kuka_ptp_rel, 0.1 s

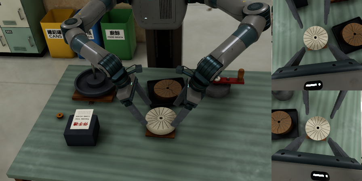R joints 90 16 -89 65 -72 71 -45, 741 24 86, 0 45 -89, 100 1 0, 106. L joints 99 32 -107 71 -56 66 -59, 739 146 87, 0 -45 -89, -100 -1 0, 107. Torso joints 598. Base. Camera 1606 221 961, -74 -19 -65, -18 98 -9

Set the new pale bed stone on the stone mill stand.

R: PTP_REL {A1 -0.18, A2 0.12, A3 -0.06, A4 0.09, A5 -0.08, A6 -0.13, A7 -0.07}
L: PTP_REL {A1 -0.20, A2 0.10, A3 -0.03, A4 0.03, A5 -0.05, A6 -0.13, A7 -0.13}
